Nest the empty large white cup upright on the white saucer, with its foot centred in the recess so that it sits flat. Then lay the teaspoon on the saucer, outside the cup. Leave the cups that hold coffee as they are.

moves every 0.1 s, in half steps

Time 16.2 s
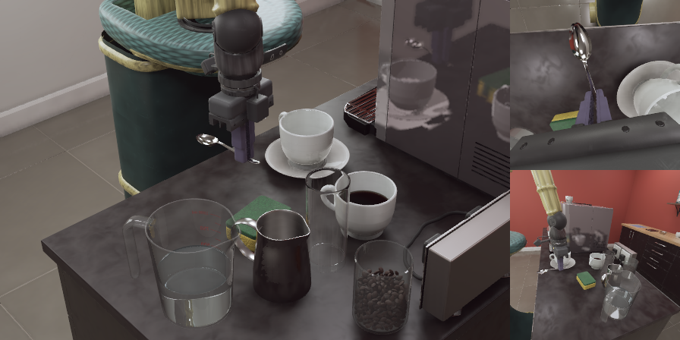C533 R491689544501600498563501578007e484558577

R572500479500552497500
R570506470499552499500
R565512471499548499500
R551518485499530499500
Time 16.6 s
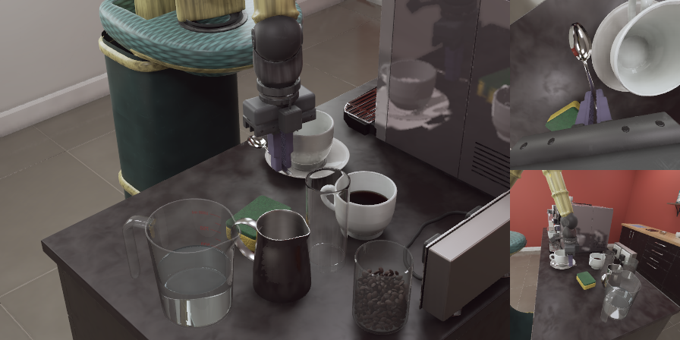C533 R508691538501600497589500546007e498562577

R531520499499512499500
R514514504
hold
R501500501
R500500500
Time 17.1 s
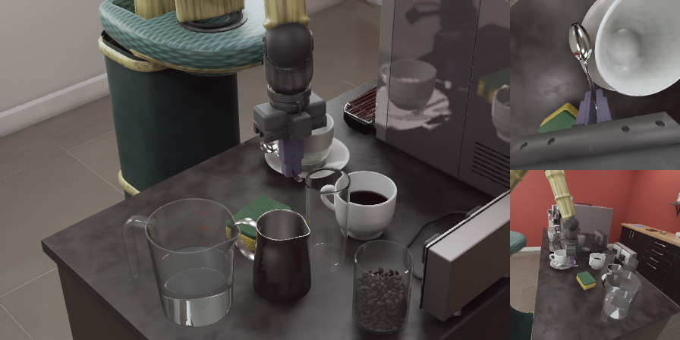C533 R511693539502600497590500544007e501564575

hold
hold
R507508507
R513516512
R514518509
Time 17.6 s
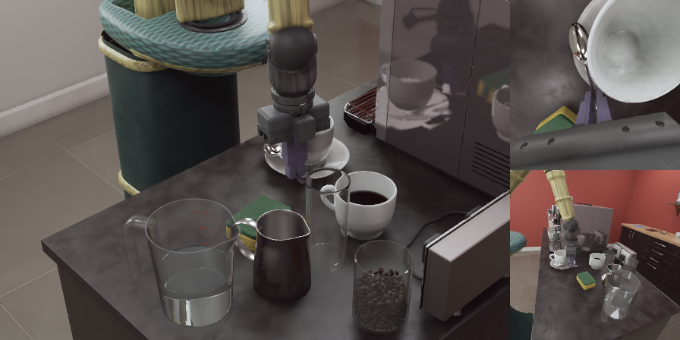C533 R512696540502600497590500544007e503565575

R505516503
hold
hold
hold
hold
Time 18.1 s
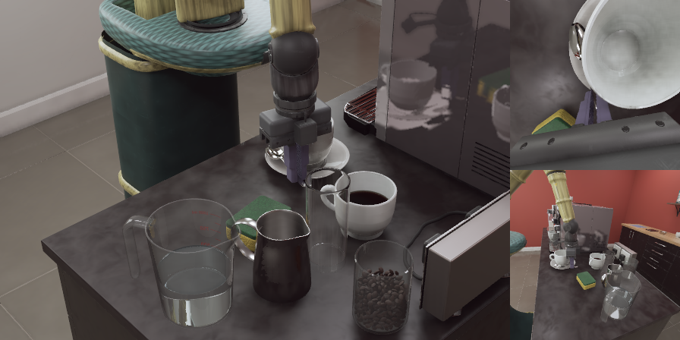C533 R513697541502600497590500544007e503567573

R500500500500500500510
R500500500500500500507
hold
hold
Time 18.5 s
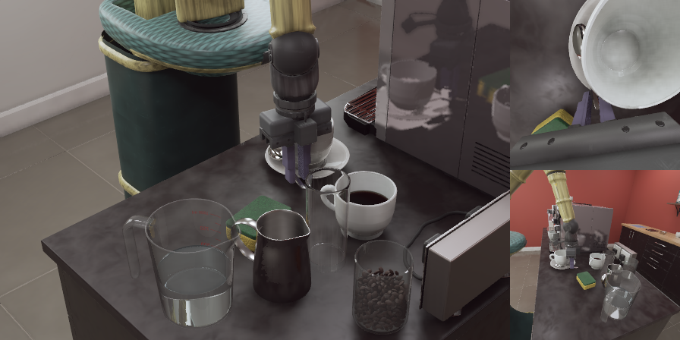C533 R513697541502600497590500544014e503567573

R499486499
R497464497
R494438487
R486420469
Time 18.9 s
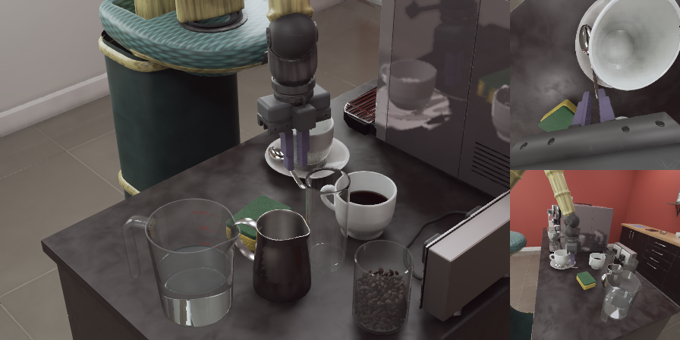C533 R512687538502600497590500544014e502562578

R481410461500500500540
R481408463501500501540
R487418474501500501540
R493438483500500500540
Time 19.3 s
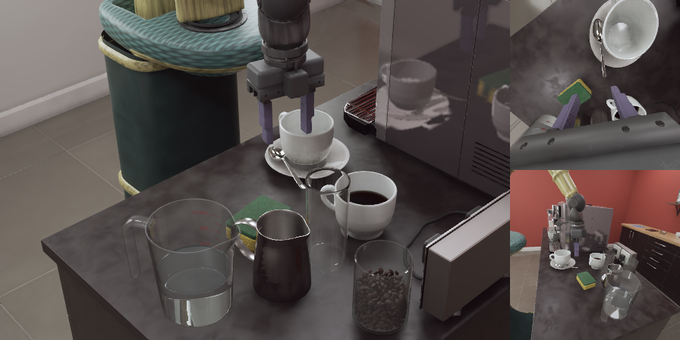C533 R509669531501600497590500544069e496555586

R496464490500500500540
R497486497500500500531
R500498500
R500500500
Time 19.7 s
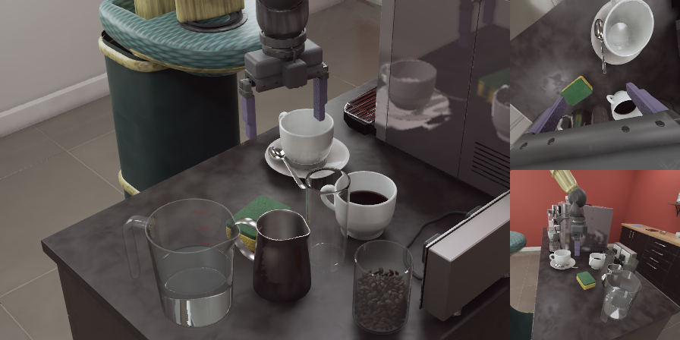C533 R508666530501600497590500544110e495553588

hold
hold
hold
hold
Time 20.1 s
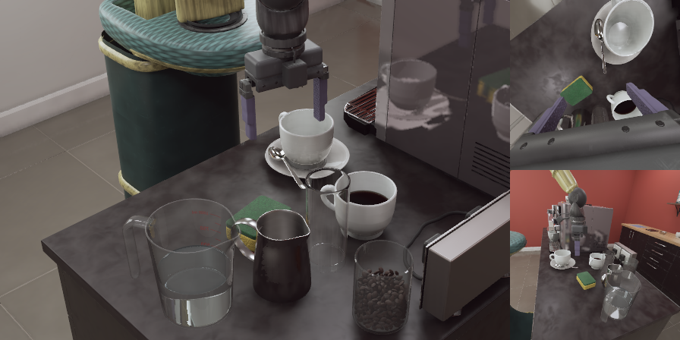C533 R508666530501600497590500544110e495553588

hold
hold
hold
hold
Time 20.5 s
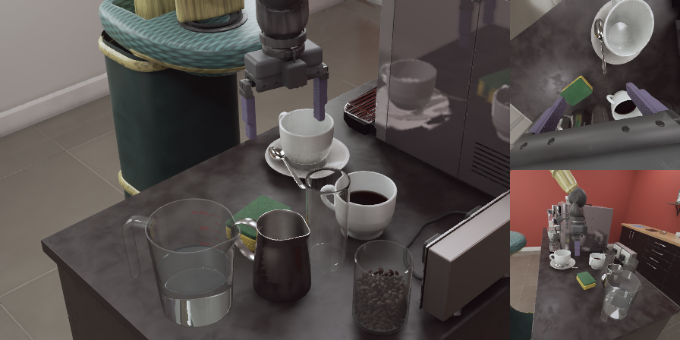C533 R508666530501600497590500544110e495553588

done
